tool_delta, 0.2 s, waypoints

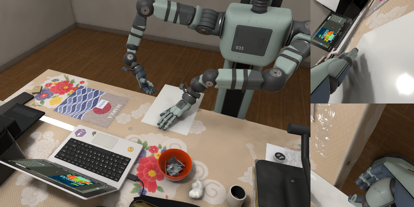R -23 695 899, 71 1 -70, -1 100 0, 20, tips 13 23 105, 18 56 105, 3 55 105, -10 56 102. L 71 725 694, -14 98 -11, 75 18 63, 25, tips 47 -87 62, 23 -121 79, 4 -129 82, -15 -122 81. Camera 696, -1 66 75, 100 1 0

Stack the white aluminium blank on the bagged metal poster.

R500500500500500500501t500500501i500500500m500500500r500500500 L500501502499500500498t500500500i499501502m500504506r500502502
